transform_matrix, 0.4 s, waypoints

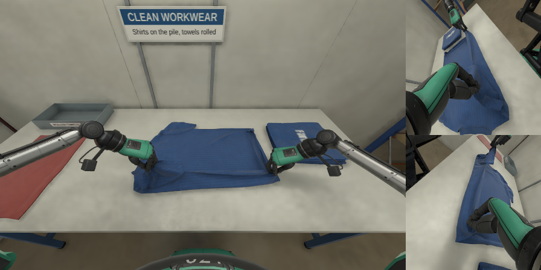R 409 -298 878, 1 -1 -100, 11 99 0, 0, tips 14 44 125, 23 45 124, 6 55 126, -10 43 56, -22 42 51. L 390 204 943, 0 0 -100, -16 99 0, 0, tips 15 -42 125, 23 -45 124, 7 -50 126, -10 -43 56, -22 -41 51. Base. Head 0 43. Camera 100 0 1408, 70 0 -71, 0 -100 0
right matrix: -0.994 0.112 0.006 0.409 0.112 0.994 -0.006 -0.298 -0.007 -0.005 -1.000 0.878; gripper: 0.000; thumb: 0.014 0.044 0.125; index: 0.023 0.045 0.124; middle: 0.006 0.055 0.126; ring: -0.010 0.043 0.056; little: -0.022 0.042 0.051
left matrix: -0.988 -0.155 0.004 0.390 -0.155 0.988 0.000 0.204 -0.004 0.000 -1.000 0.943; gripper: 0.000; thumb: 0.015 -0.042 0.125; index: 0.023 -0.045 0.124; middle: 0.007 -0.050 0.126; ring: -0.010 -0.043 0.056; little: -0.022 -0.041 0.051
base: 0.000 0.000 0.000
head: 0.001 0.752

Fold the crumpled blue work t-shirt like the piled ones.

right matrix: -0.994 0.112 0.008 0.408 0.112 0.994 -0.006 -0.298 -0.008 -0.005 -1.000 0.879; thumb: 0.022 0.086 0.097; index: 0.016 0.028 0.114; middle: 0.004 0.031 0.111
left matrix: -0.988 -0.155 0.006 0.389 -0.155 0.988 0.000 0.204 -0.006 -0.001 -1.000 0.943; thumb: 0.022 -0.084 0.097; index: 0.016 -0.027 0.113; middle: 0.003 -0.026 0.111; ring: -0.011 -0.042 0.057; little: -0.021 -0.041 0.051
head: -0.001 0.751
